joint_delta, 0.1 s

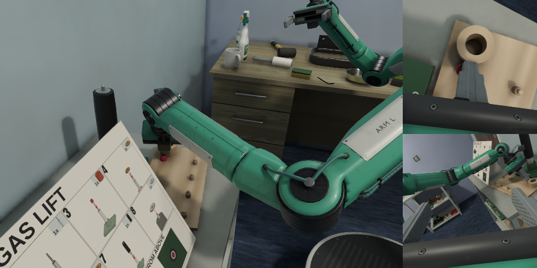R joints 42 28 -24 109 -63 71 -26, 519 -54 347, -17 98 -7, 94 14 -31, 110. L joints 31 55 -25 83 -100 74 -44, 644 463 46, 33 -38 -86, -76 -65 0, 0. Torso joints 607. Camera 99 1016 549, 53 -69 -50, -78 -63 4

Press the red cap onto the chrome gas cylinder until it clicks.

R500501501504500499503500 L511512511530483526564500
